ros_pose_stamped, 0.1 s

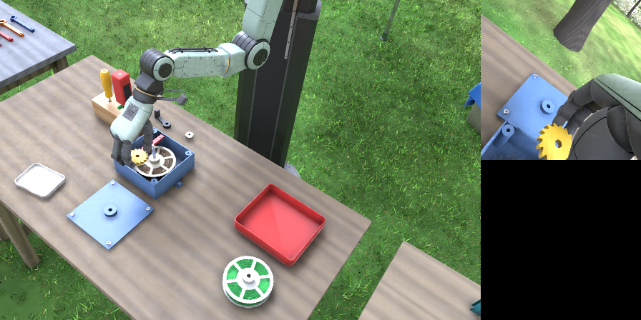R 544 -287 127, -1 1 -100, 91 -40 -1, 46, tips 19 24 149, 30 89 150, 8 89 149, -13 50 69. Camera 1288 113 1021, -67 -10 -74, -22 97 7
pose: {position: {x: 0.5441, y: -0.2875, z: 0.1271}, orientation: {x: -0.838, y: -0.546, z: 0.001, w: 0.005}}
gripper: {position: 0.0457}
thumb: {thumb_x: 0.0194, thumb_y: 0.0237, thumb_z: 0.1486}
index: {index_x: 0.0304, index_y: 0.0885, index_z: 0.1496}
middle: {middle_x: 0.0083, middle_y: 0.0885, middle_z: 0.1490}
ring: {ring_x: -0.0134, ring_y: 0.0495, ring_z: 0.0693}

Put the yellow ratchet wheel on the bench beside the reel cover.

pose: {position: {x: 0.5845, y: -0.3007, z: 0.1103}, orientation: {x: -0.838, y: -0.545, z: -0.001, w: 0.001}}
gripper: {position: 0.0307}
thumb: {thumb_x: 0.0205, thumb_y: 0.0326, thumb_z: 0.1472}
index: {index_x: 0.0298, index_y: 0.0834, index_z: 0.1489}
middle: {middle_x: 0.0083, middle_y: 0.0849, middle_z: 0.1481}
ring: {ring_x: -0.0134, ring_y: 0.0505, ring_z: 0.0675}
